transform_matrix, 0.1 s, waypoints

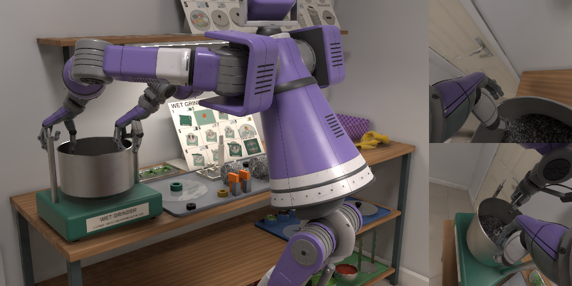R 452 143 225, 0 -1 -100, 86 51 0, 16, tips 15 31 124, 23 62 126, 7 62 125, -10 40 66. L 638 254 224, 0 0 -100, -86 -51 0, 54, tips 15 -12 124, 24 -81 125, 6 -81 125, -10 -40 66. Base. Camera -598 1079 610, 59 -76 -26, -79 -61 0
right matrix: -0.510 0.860 0.001 0.452 0.860 0.510 -0.006 0.143 -0.006 -0.002 -1.000 0.225; gripper: 0.016; thumb: 0.015 0.031 0.124; index: 0.023 0.062 0.126; middle: 0.007 0.062 0.125; ring: -0.010 0.040 0.066
left matrix: 0.513 -0.858 0.000 0.638 -0.858 -0.513 -0.001 0.254 0.001 0.001 -1.000 0.224; gripper: 0.054; thumb: 0.015 -0.012 0.124; index: 0.024 -0.081 0.125; middle: 0.006 -0.081 0.125; ring: -0.010 -0.040 0.066
base: 0.000 0.000 0.000

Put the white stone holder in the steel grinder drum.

right matrix: -0.519 0.855 -0.001 0.452 0.855 0.519 -0.004 0.143 -0.003 -0.003 -1.000 0.234; index: 0.023 0.062 0.125
left matrix: 0.515 -0.857 0.001 0.638 -0.857 -0.515 -0.003 0.254 0.003 0.000 -1.000 0.234; ring: -0.010 -0.040 0.065
